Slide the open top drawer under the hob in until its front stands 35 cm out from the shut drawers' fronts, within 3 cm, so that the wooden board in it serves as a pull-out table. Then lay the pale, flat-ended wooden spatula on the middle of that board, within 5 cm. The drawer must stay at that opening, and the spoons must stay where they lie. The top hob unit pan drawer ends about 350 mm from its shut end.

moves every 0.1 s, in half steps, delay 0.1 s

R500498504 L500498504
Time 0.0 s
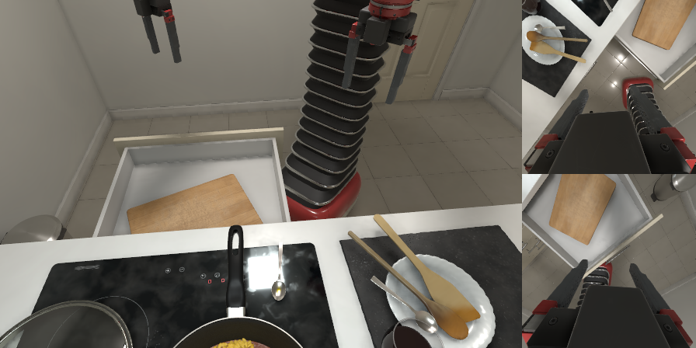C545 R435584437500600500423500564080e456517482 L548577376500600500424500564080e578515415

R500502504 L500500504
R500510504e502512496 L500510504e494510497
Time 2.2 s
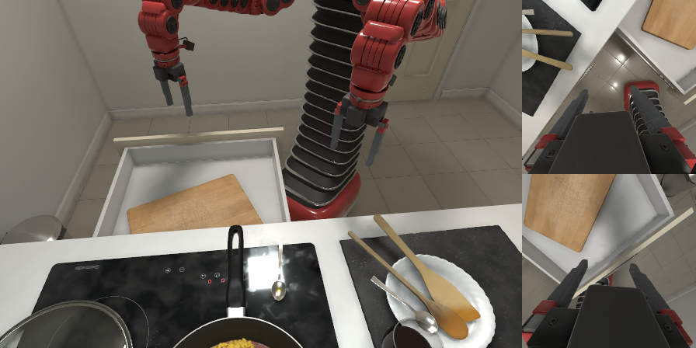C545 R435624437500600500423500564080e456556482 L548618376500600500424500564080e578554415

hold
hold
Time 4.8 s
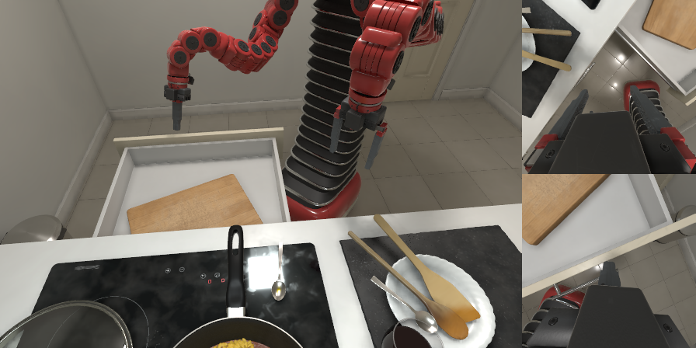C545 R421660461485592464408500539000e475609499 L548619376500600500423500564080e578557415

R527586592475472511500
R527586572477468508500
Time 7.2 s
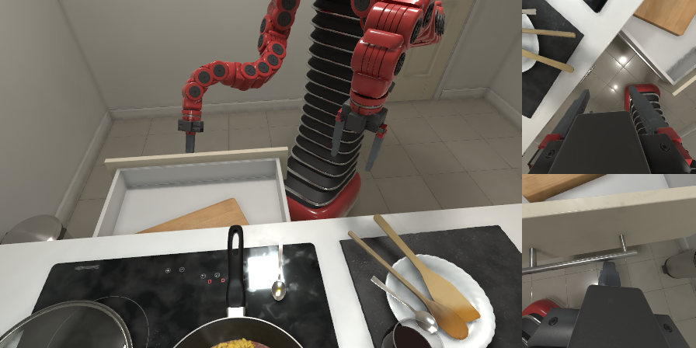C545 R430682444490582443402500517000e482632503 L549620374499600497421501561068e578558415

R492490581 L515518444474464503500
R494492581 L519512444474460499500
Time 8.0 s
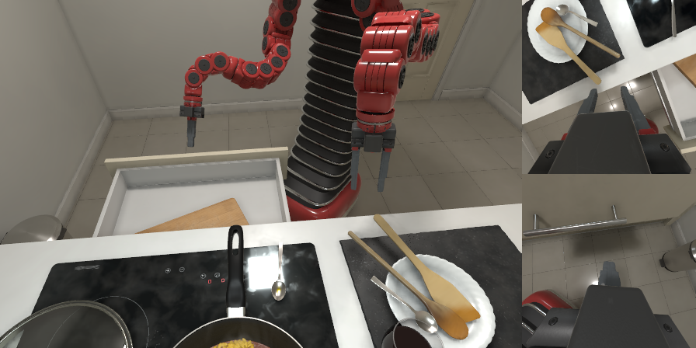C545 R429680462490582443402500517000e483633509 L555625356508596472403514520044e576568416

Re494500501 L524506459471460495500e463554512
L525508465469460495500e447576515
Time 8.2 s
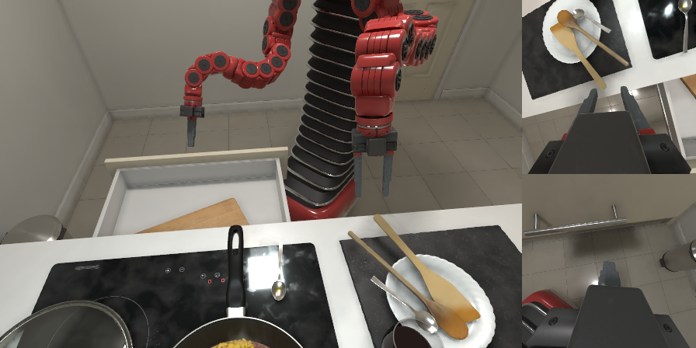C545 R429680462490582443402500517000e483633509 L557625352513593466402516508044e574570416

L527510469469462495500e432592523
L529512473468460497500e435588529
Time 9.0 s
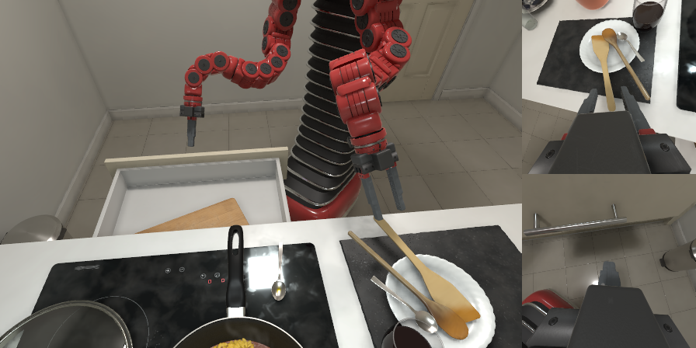C545 R429680462490582443402501517000e483633509 L566630343534578447408514462044e557594423

hold
L506500499
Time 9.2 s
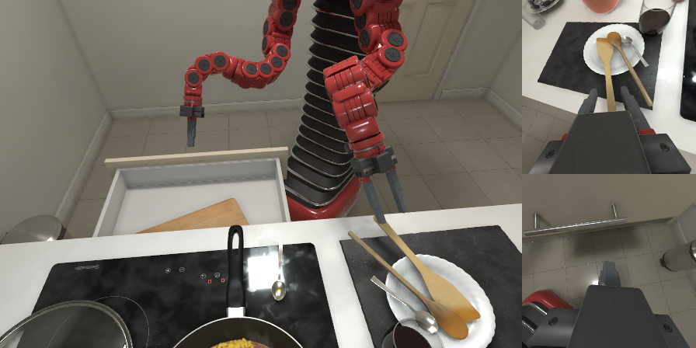C545 R429680462490582443402501517000e483633509 L567631342537574445411512457044e553598425

hold
hold
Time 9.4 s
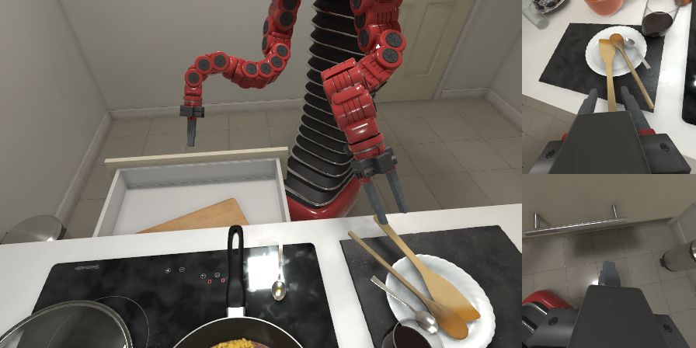C545 R429680462490582443402501517000e483633509 L567631342538573444411512455044e552599425

hold
hold
hold
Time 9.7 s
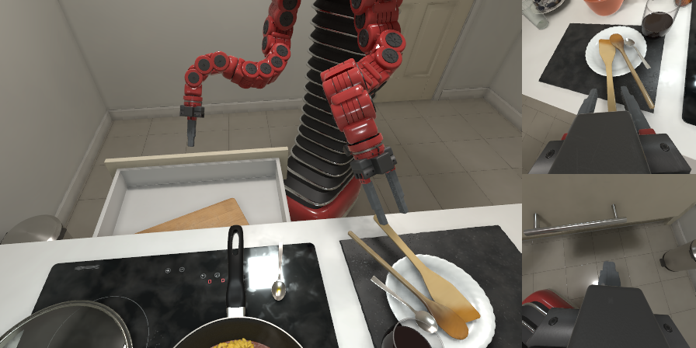C545 R429680462490582443402501517000e483633509 L567632342539573444411512455044e552600425

L500496504
R500496504
hold
L500496504
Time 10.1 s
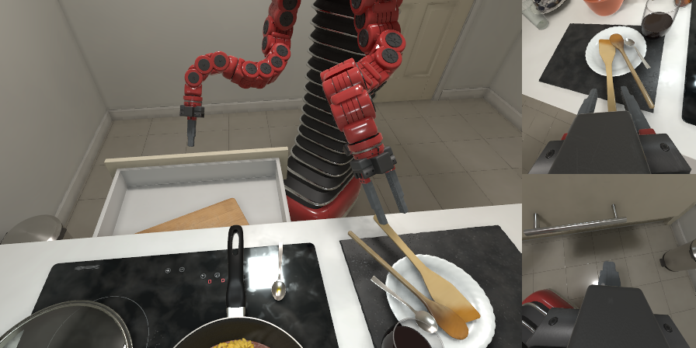C545 R429680463490582443402501517000e483633509 L567631342539573444411512455044e552600425

hold
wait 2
L507512493e501514490
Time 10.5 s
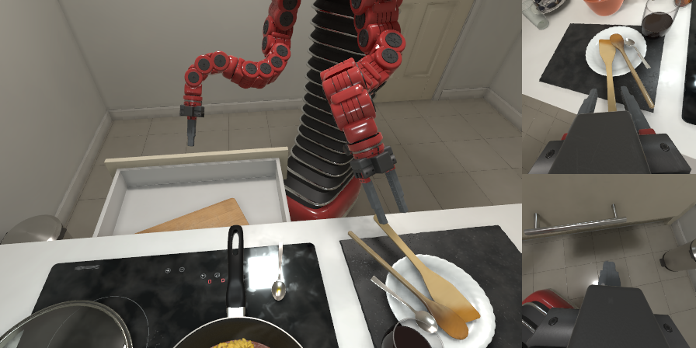C545 R429680463490582443402501517000e483633509 L567631342539573444411512455044e551600426

L514528482e502528482
L521546470498498500500e512536475
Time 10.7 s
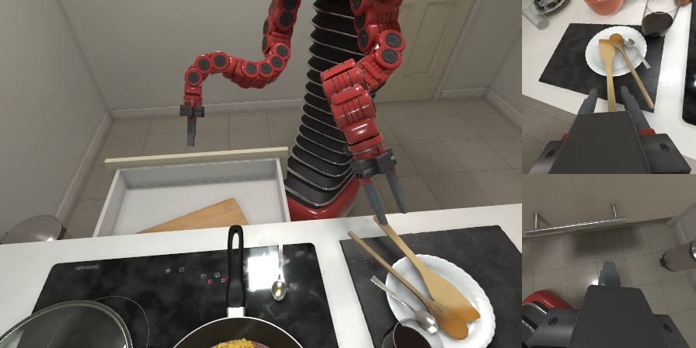C545 R429680463490582443402501517000e483633509 L567632342538573444411512455044e551600425

L524556463e523534474
L525554465
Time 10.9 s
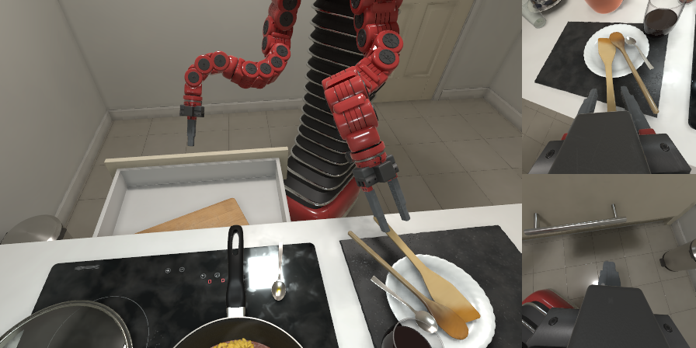C545 R429680463490582443402501517000e483633509 L569636339539573444412512455044e552603423

L523550472
L520536476
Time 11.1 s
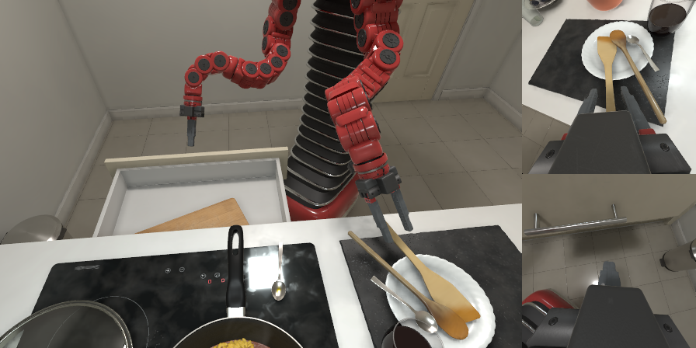C545 R429680463490582443402501517000e483633509 L571641336539573444412513454044e554605421

R500498502 L516526480
L511516487
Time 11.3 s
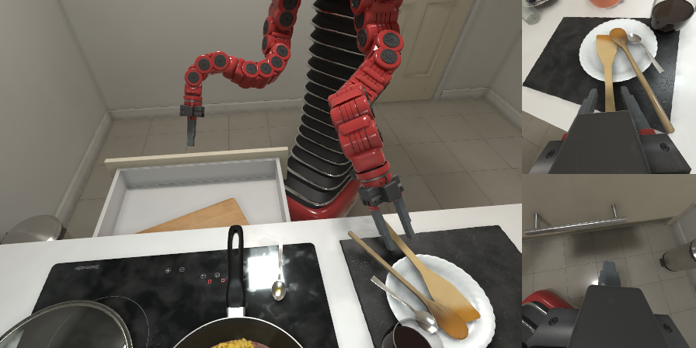C545 R429680463490582443402501517000e483633509 L573644334539573444412512454044e556606419

hold
L504500500
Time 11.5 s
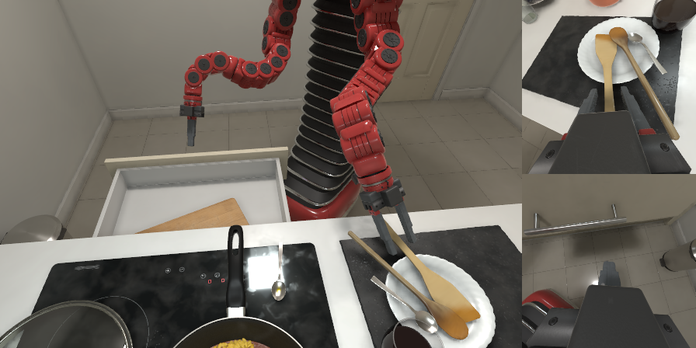C545 R429680463490582443402501517000e483633509 L573646332539573444412512454044e558607418

hold
hold
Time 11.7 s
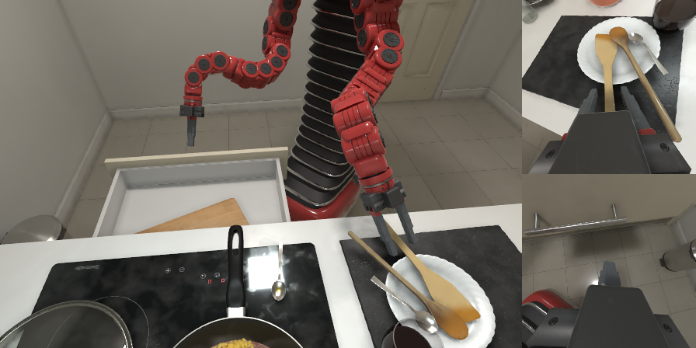C545 R429680463490582443402501517000e483633509 L574646332539573444412512454044e558607418

hold
L500496502500500500460
L500496502500500500460
L500496502500500500460
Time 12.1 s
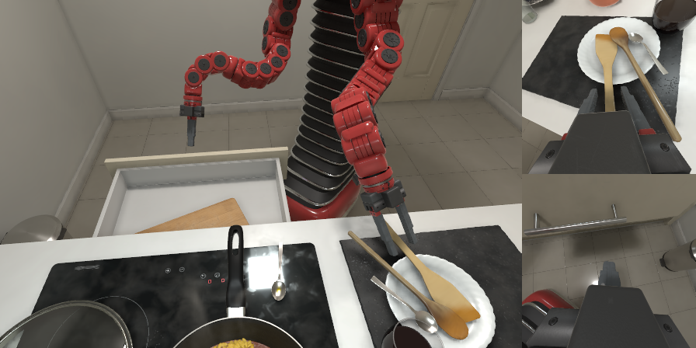C545 R429680463490582443402501517000e483633509 L574646332539573444412512454044e558607418

hold
L500498502498500500471
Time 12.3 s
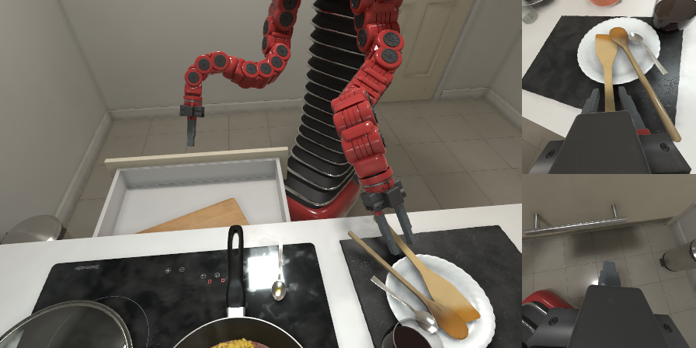C545 R429680463490582443402501517000e483633509 L574646332539573444412512454029e558607418

hold
hold
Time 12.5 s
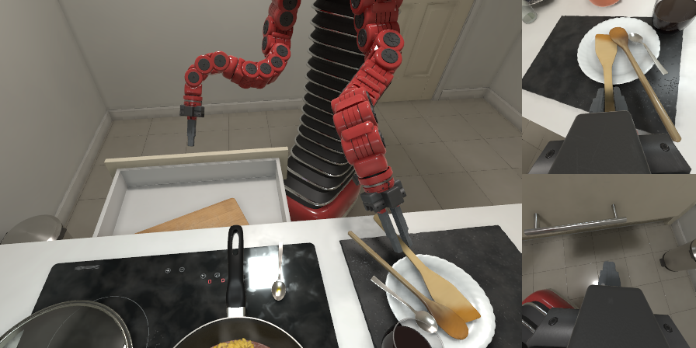C545 R429680463490582443402501517000e483633509 L574646332539573444412512454016e558607418

hold
hold
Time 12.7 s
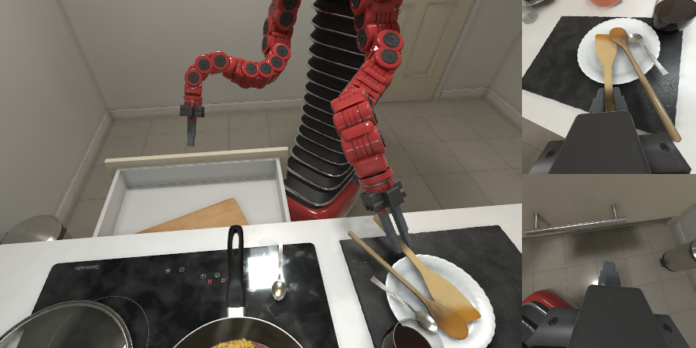C545 R429680463490582443402501517000e483633509 L574646332539573443412512454016e558608418

hold
L498494522
L496490541
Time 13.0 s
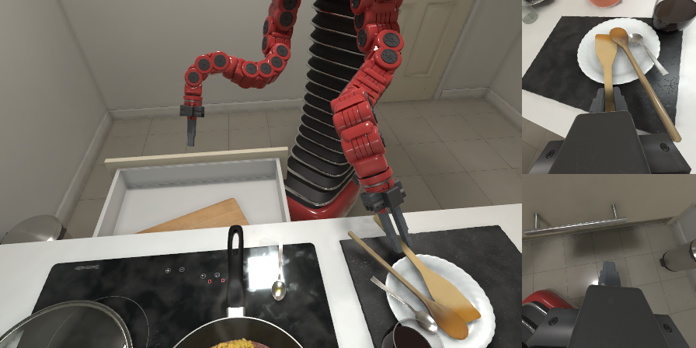C545 R429680463490582443402501517000e483633509 L574646332539573443412512454016e558608418

L494484559
L491472567500500500500
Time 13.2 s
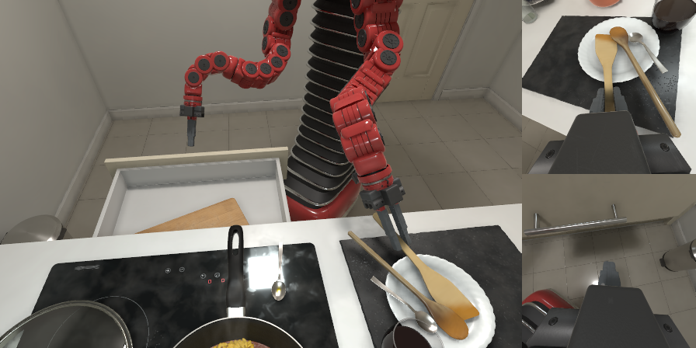C545 R429680463490582443402501517000e483633509 L573646334538573443411511455016e556609421

L483452574502502500500
L474432577502508500500
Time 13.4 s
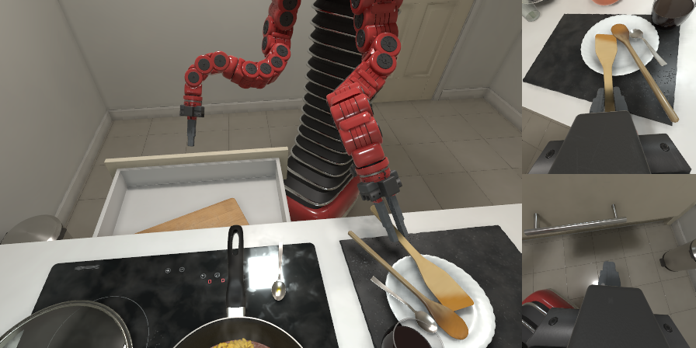C545 R429680463490582443402501517000e483633509 L572644339538573442411511455016e553610425

L460428584500518500500e429478571
Re498502500 L449440598500530502500e424486586
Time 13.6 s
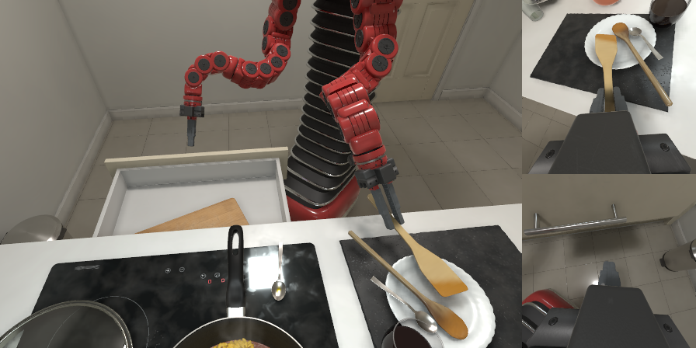C545 R429680463490582443402501517000e483633509 L571640345536573442410510457016e548609430

Re498502500 L439454609500538502500e421498594
Re496500500 L427462616500544502500e424492600
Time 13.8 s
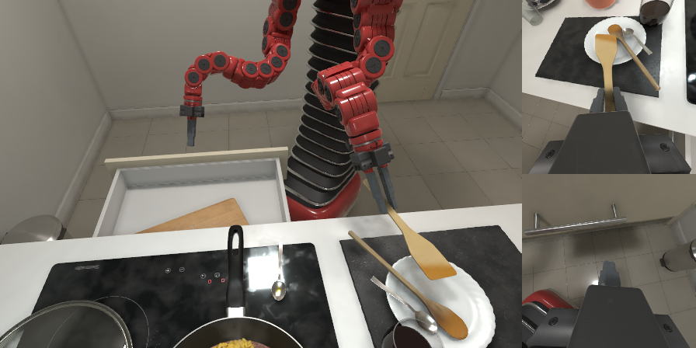C545 R429680463491582443402501517000e483633509 L567634352531573439407509464016e542608437

L413468617500544502500
L403474614500542502500
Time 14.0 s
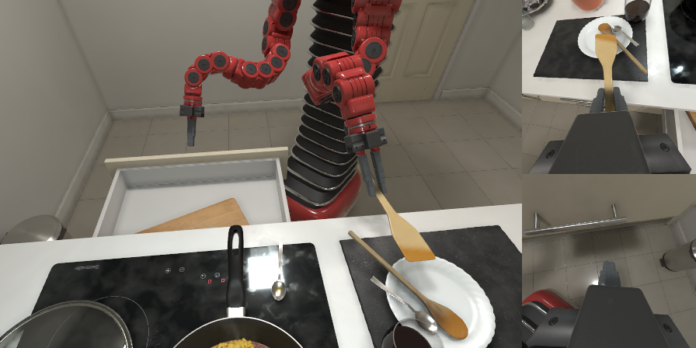C545 R429680463491582443402501517000e483633509 L562631361522573435403508476016e536607446

L394480607500540502500
L385488600500540502500
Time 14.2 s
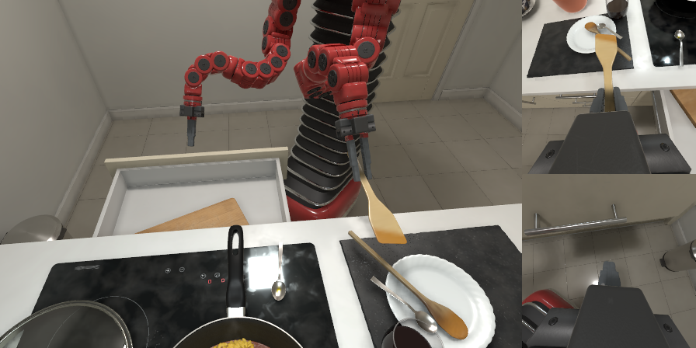C545 R429680463491582443402501517000e483633509 L554629370513573433401507488016e530605455

L378496591500538504500
Re500500500 L369502581500538504500e460504586
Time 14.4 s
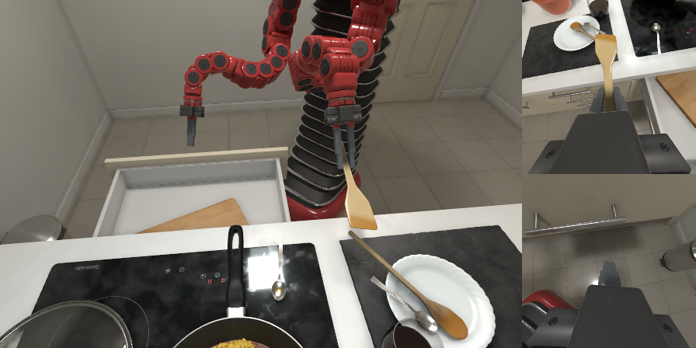C545 R429680463491582443402501517000e483633509 L545628379505573432400506499016e526604464

L364510572500538504500
L360516562500538502500
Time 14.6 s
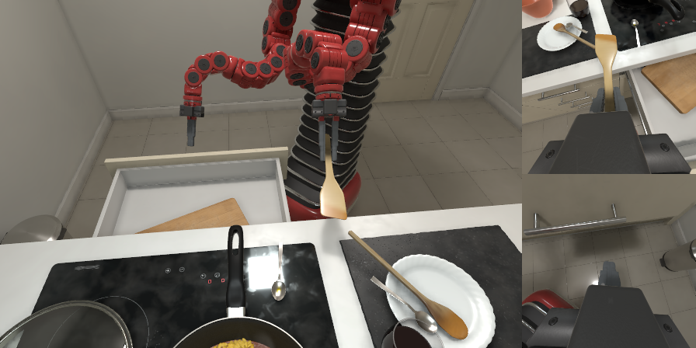C545 R428680463491582443402501517000e483633509 L535628385497573432401505510016e522603472

L357524553498538504500e481530556
L358532544498536504500e488534545
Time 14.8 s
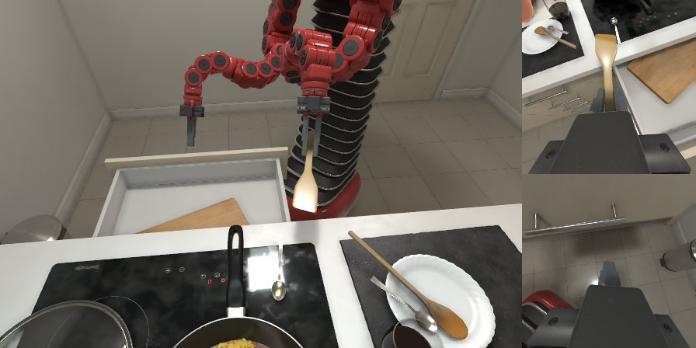C545 R428680463490582443402501517000e483633509 L527629389491573432402505517016e520605477

L359540536498536504500e495544529
L358548528499536506500e497546514
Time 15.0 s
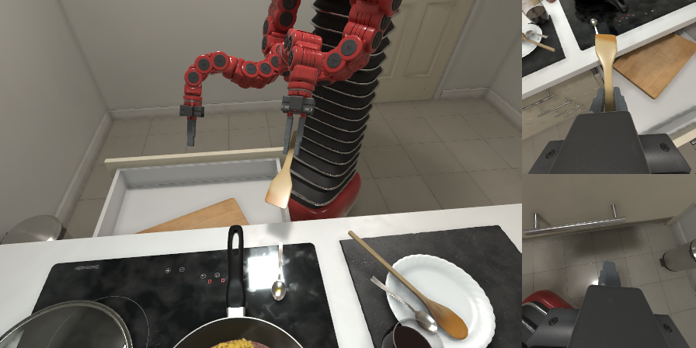C545 R428680463490582443402501517000e483633509 L512632394482573434405504530016e519607482

L359554520499536506500e500554498
L362560512499536506500e502554482
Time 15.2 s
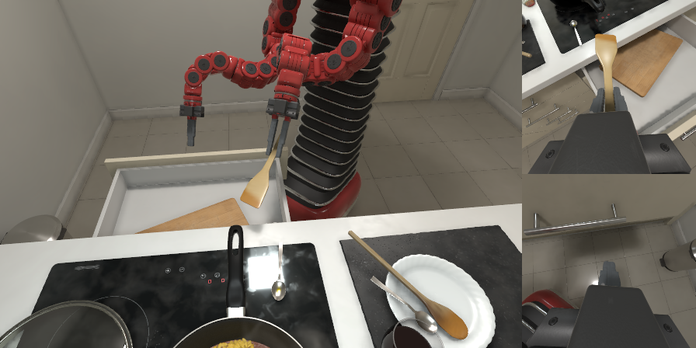C545 R428680463490582443402501517000e483633509 L501636396476572435408504539016e518611483

L368568503499534506500
L371574497499534506500
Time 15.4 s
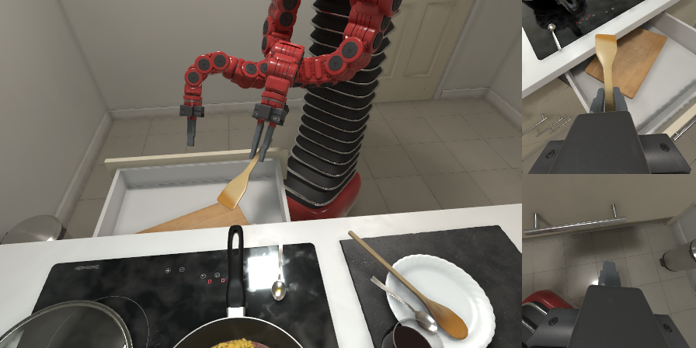C545 R428680463490582443402501517000e483633509 L489640397469572438412503547016e518615483

L378580488499534506500
L384584482499534508500
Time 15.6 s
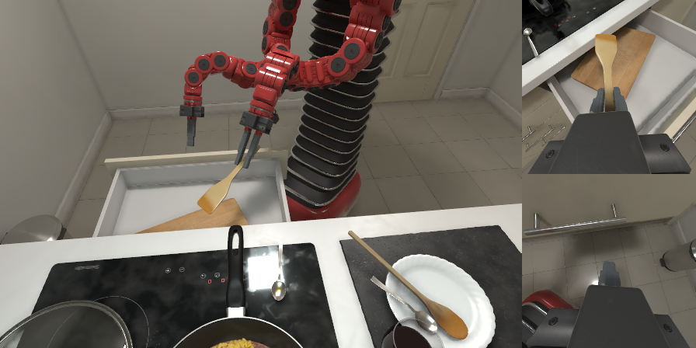C545 R428680463490582443402501517000e483633509 L481645397465572440415503553016e518619480

L393592475501534508500
L402596468501534508500
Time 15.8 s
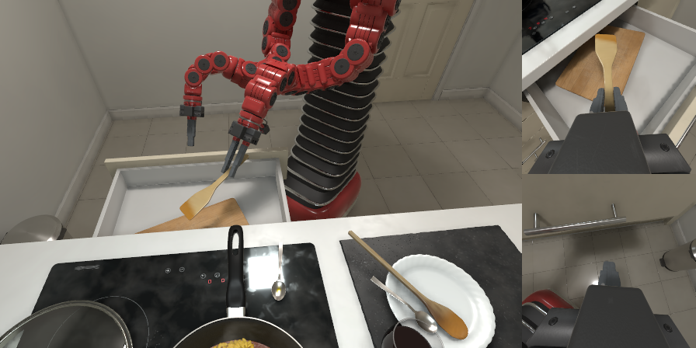C545 R428680463490582443402501517000e483633509 L469654396458571444422503562016e519622476

L419596456501530508500
L438594444501526506500
